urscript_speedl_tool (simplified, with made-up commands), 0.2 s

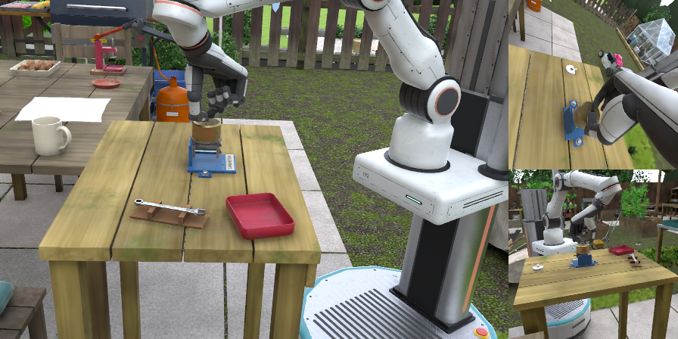R -82 369 1095, -1 100 0, 52 1 85, 3, tips 24 49 155, 25 84 156, 9 61 105, -14 57 94, -30 56 85. Base. Camera 477, 2 40 91, 100 -6 0

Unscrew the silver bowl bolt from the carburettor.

speedl(in_tool([-0.002, -0.003, -0.002, 0.00, -0.01, 0.16]), a=5)
rq_move(250)
set_thumb([0.000, 0.000, 0.000])
set_index([0.000, 0.000, 0.000])
set_middle([0.000, 0.000, 0.000])
set_ring([0.000, 0.000, 0.000])
set_little([0.000, 0.000, 0.000])
set_base([0.000, 0.000, 0.00])
